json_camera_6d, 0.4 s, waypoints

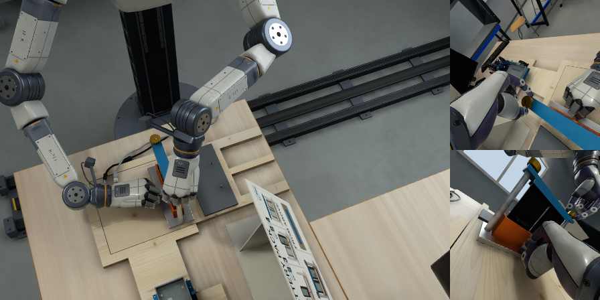R -182 127 1419, 64 32 70, 76 -40 -51, 0, tips 21 44 80, 17 48 124, 6 44 74, -10 40 66, -23 39 60. L -118 110 1250, -3 49 87, 22 -85 48, 5, tips 1 -31 124, 29 -57 125, 6 -45 70, -10 -42 62, -22 -41 56. Camera 1340, 2 -49 -87
{"right": {"position": [-0.182, 0.127, 1.419], "rotation": [-0.116, -0.863, 0.493, 0.761, -0.396, -0.514], "gripper": 0.000, "thumb": [0.021, 0.044, 0.080], "index": [0.017, 0.048, 0.124], "middle": [0.006, 0.044, 0.074], "ring": [-0.010, 0.040, 0.066], "little": [-0.023, 0.039, 0.060]}, "left": {"position": [-0.118, 0.110, 1.250], "rotation": [-0.975, -0.206, 0.086, 0.221, -0.847, 0.484], "gripper": 0.005, "thumb": [0.001, -0.031, 0.124], "index": [0.029, -0.057, 0.125], "middle": [0.006, -0.045, 0.070], "ring": [-0.010, -0.042, 0.062], "little": [-0.022, -0.041, 0.056]}}

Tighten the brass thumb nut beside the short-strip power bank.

{"right": {"position": [-0.184, 0.133, 1.430], "rotation": [-0.107, -0.867, 0.487, 0.779, -0.378, -0.501], "gripper": 0.000, "thumb": [0.021, 0.045, 0.080], "index": [0.020, 0.033, 0.117], "middle": [0.006, 0.044, 0.075], "ring": [-0.010, 0.040, 0.067], "little": [-0.023, 0.039, 0.060]}, "left": {"position": [-0.118, 0.112, 1.250], "rotation": [-0.975, -0.203, 0.088, 0.220, -0.845, 0.487], "gripper": 0.016, "thumb": [0.010, -0.023, 0.124], "index": [0.020, -0.067, 0.125], "middle": [0.006, -0.045, 0.069], "ring": [-0.010, -0.042, 0.061], "little": [-0.021, -0.041, 0.055]}}
